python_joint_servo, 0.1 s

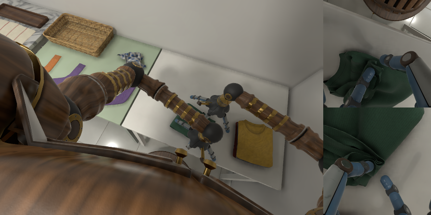R joints 53 55 -113 108 54 -78 89, 516 -117 41, -4 12 -99, 91 -41 -9, 27, tips 0 -23 179, 146 0 157, 0 23 179, -146 0 158. L joints 15 50 -115 113 41 -94 83, 334 -82 41, 8 10 -99, -90 43 -3, 22, tips 0 21 179, 146 0 158, 0 -21 179, -145 0 157. Torso joints 494. Base. Camera 92 20 915, 38 15 -91, 37 -93 0
right.servo_j([0.931, 0.953, -1.969, 1.891, 0.943, -1.364, 1.550])
right.gripper.move(0.027)
right.move_thumb(0.000, -0.023, 0.179)
right.move_index(0.146, 0.000, 0.157)
right.move_middle(0.000, 0.023, 0.179)
right.move_ring(-0.146, 0.000, 0.158)
left.servo_j([0.265, 0.874, -2.010, 1.979, 0.717, -1.643, 1.456])
left.gripper.move(0.022)
left.move_thumb(0.000, 0.021, 0.179)
left.move_index(0.146, 0.000, 0.158)
left.move_middle(0.000, -0.021, 0.179)
left.move_ring(-0.145, 0.000, 0.157)
torso.move(0.494)
base.move(0.000, 0.000, 0.000)

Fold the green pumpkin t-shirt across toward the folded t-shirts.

right.servo_j([0.916, 0.962, -1.953, 1.877, 0.953, -1.380, 1.546])
right.gripper.move(0.026)
right.move_ring(-0.146, 0.000, 0.157)
left.servo_j([0.278, 0.868, -2.021, 2.002, 0.705, -1.639, 1.466])
left.gripper.move(0.023)
left.move_index(0.146, 0.000, 0.157)
left.move_ring(-0.146, 0.000, 0.157)
